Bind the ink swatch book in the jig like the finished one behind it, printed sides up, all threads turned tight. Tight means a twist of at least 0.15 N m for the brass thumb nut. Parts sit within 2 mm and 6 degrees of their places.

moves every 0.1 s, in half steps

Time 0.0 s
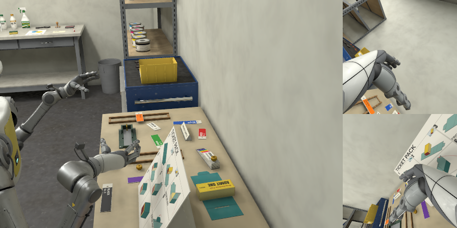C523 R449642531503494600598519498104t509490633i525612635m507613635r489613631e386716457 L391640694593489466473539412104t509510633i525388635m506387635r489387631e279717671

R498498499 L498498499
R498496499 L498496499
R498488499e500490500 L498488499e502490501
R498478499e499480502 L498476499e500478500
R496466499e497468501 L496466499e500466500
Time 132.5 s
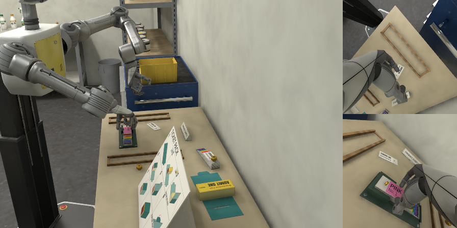C523 R436698670503600492599498513019t516526623i518574624m507548568r489547560e420626585 L460660717579561497561422514027t515480622i517419624m507453580r489457571e419573792

L501512496503536511500
R497498497t500498500i500501500 L504518495503550516500
R497492497t499497500i499503500m500499503r500498503 L506522494504560518500
R499484497502500501500t499495500i499506500m500499507r500497507 L509522492506566519500
R499472497504500499500m500498508r500497508 L509524491510568520500
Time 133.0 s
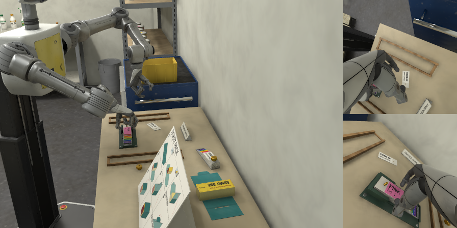C523 R436697669503600492599498513024t515523622i517578624m507547571r489545563e420626584 L461665715562572468570431482027t515480622i517419624m507453580r489457571e419574792

R494464492507500498500m500500507r500499506 L508526488513568519500e540516469
R486460472509500492500m500500505r500500504 L509524486516568516500e546516463
R477460448508500484500r500500503 L509524486518568515500
R463464420505500472500m500500502e483494431 L507524485520566511500
R455470401503500465500e475496422 L508524484520566509500
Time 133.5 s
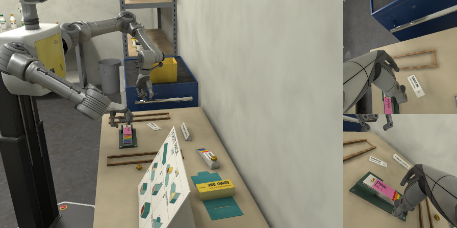C523 R432686657518598499598482512028t515520622i517581624m507547580r489544571e419623573 L463674711521586453550449430027t515479622i517419624m507453580r489457571e430579783

R449474388501500460500e467500417 L508524484521568507500
R446476383501500458500e444518408 L508526484524568504500
R447476381502500456500e409544387 L506524481523566499500
R447478381500500456500e374556371 L504524480524566497500
R445478380500500456500e346546366 L504524480525566496500
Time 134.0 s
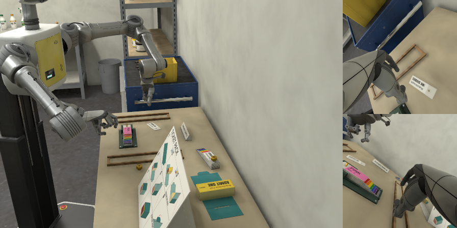C523 R421679628553585501584447512028t515520622i517581624m507547580r489544571e400630546 L464681708492594468499467405027t515479622i517419624m507453580r489457571e441583770

R446478383500500456500e333522370 L504526480523566493500
R449480388499500458500e334498385 L502526482522566491500
R454484398498500461500e363476410 L502526482521566488500
R466488425499500472500 L502528482518568485500
R480494453500498481500 L501528484516566482500
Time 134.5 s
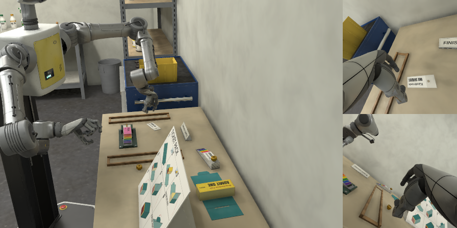C523 R411673603576565501564424512028t515520622i517581624m507547580r489544571e365630520 L465689704489599492442487420027t515479622i517419624m507453580r489457571e449585756

R491496478 L501526485515562482500
L500524487510556482500
L497518491506544487500
L495510496503528491500
L496504499502514494500
